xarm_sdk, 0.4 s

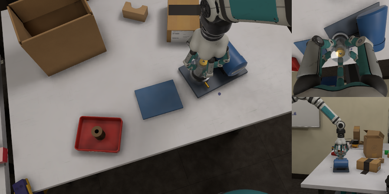R 701 0 109, 0 0 -100, -95 -31 0, 50, tips 0 -32 146, 31 -10 146, 20 27 146, -20 27 146, -31 -10 146. Camera 386 280 791, 38 -10 -92, -39 -92 -6
arm.set_servo_cartesian([700.6, 0.0, 108.8, 179.9, 0.1, -72.0])
arm.set_gripper_position(269)
arm.move_thumb(0.0, -32.1, 146.0)
arm.move_index(30.9, -9.8, 145.9)
arm.move_middle(19.8, 26.8, 145.9)
arm.move_ring(-19.5, 27.4, 146.0)
arm.move_little(-31.2, -9.5, 146.1)

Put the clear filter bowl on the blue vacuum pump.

arm.set_servo_cartesian([700.5, -0.1, 109.0, 179.9, 0.1, -78.0])
arm.set_gripper_position(198)
arm.move_thumb(0.0, -33.1, 146.0)
arm.move_index(29.9, -9.7, 145.9)
arm.move_middle(19.7, 25.8, 145.9)
arm.move_ring(-18.6, 27.4, 146.0)
arm.move_little(-30.3, -9.6, 146.1)
